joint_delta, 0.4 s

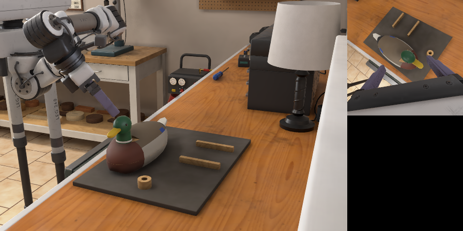R joints -25 124 86 93 84 113 -125, 740 -126 1205, 29 49 -82, 87 -49 1, 110. Torso joints 676. Base. Camera 1457 -775 1508, -59 74 -33, 79 62 -1

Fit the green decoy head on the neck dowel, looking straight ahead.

R470500434580550484598500 B500500500
